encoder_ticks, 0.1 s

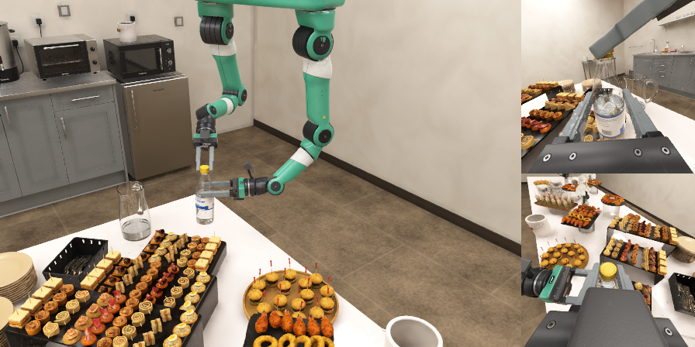R joints -15 -33 128 33 -43 -39, 259 -38 349, 66 56 -50, 65 -76 0, 31. L joints -28 -14 65 146 -42 25, 261 -42 269, 64 -76 -4, -77 -64 0, 56. Torso joints 508. Base. Camera 1202 911 994, -71 -54 -45, -61 80 1
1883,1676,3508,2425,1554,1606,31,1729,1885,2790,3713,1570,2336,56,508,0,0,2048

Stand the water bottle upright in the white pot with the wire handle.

1882,1677,3507,2424,1556,1605,0,1732,1885,2788,3711,1564,2336,50,509,1,-1,2108
